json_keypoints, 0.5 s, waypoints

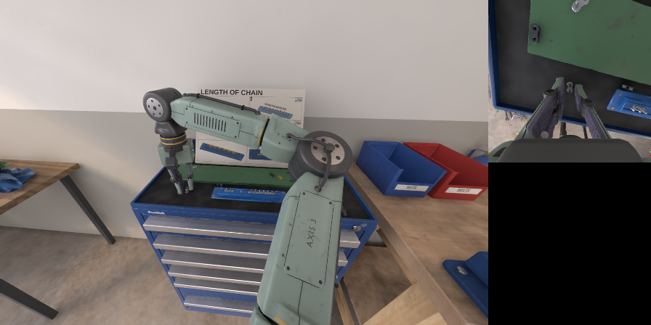R 640 195 25, 0 0 -100, 18 -98 0, 18. Base. Head 1 32. Camera 245 2 361, 84 2 -54, 2 -100 0
{"arm": {"points": [639.8, 195.1, 145.2, 636.1, 213.8, 25.3, 643.1, 176.4, 25.2]}, "base": [0.0, 0.0, 0.000], "head": [0.019, 0.565]}

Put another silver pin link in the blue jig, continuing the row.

{"arm": {"points": [639.2, 195.4, 142.0, 635.9, 213.3, 21.9, 643.3, 176.1, 22.2]}}
